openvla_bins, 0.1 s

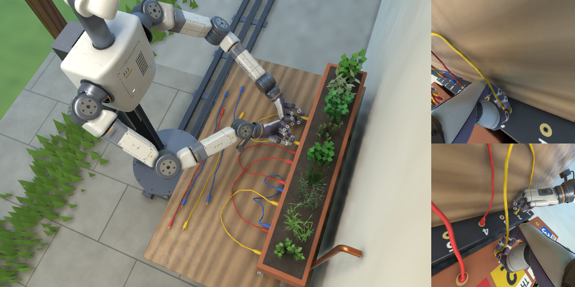R 308 -6 1391, 88 46 -14, 38 -48 79, 0, tips 16 39 123, 24 54 125, 6 51 121, -10 41 61, -21 39 55. L 389 -126 1551, 96 26 -7, 22 -92 -32, 4, tips 15 -38 123, 23 -51 123, 5 -63 126, -10 -41 61, -21 -40 55. Base. Camera 1422, -10 -42 -90

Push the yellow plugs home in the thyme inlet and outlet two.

128 128 128 128 128 128 77 128 128 128 129 132 128 127 131 128 128 128 128 128 128 129 128 128 128 128 128 128 79 128 128 128 128 124 128 128 127 128 128 128 128 128 128 128 128 128 128
